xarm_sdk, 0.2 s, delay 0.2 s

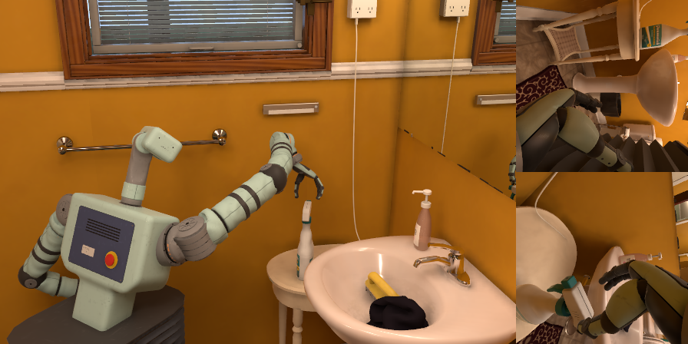R 678 -289 944, -33 -16 -93, 47 -88 -2, 60, tips 13 3 104, 18 77 106, 4 75 105. L 258 46 604, -29 -86 41, -61 50 61, 81, tips 13 10 103, 18 -89 104, 3 -90 105. Camera -945 -1186 1700, 78 53 -34, 56 -83 0
right.set_servo_cartesian([678.4, -288.8, 943.9, -178.9, 21.1, 28.4])
right.set_gripper_position(631)
right.move_thumb(12.9, 3.5, 104.4)
right.move_index(18.0, 76.8, 105.6)
right.move_middle(3.9, 75.1, 104.8)
left.set_servo_cartesian([258.1, 46.0, 604.5, 56.2, -42.5, 5.5])
left.set_gripper_position(850)
left.move_thumb(12.7, 10.4, 103.3)
left.move_index(17.8, -89.1, 104.2)
left.move_middle(3.4, -89.5, 105.2)

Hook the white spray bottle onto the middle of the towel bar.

right.set_servo_cartesian([672.8, -292.6, 950.4, -176.6, 12.3, 51.1])
right.set_gripper_position(637)
right.move_thumb(12.7, 2.8, 104.1)
right.move_index(18.2, 76.1, 105.8)
right.move_middle(3.7, 75.1, 105.1)
left.set_servo_cartesian([257.8, 45.3, 604.9, 56.4, -42.5, 5.4])
left.move_thumb(12.7, 10.2, 103.3)
left.move_index(17.8, -89.0, 104.3)
left.move_middle(3.4, -89.4, 105.3)
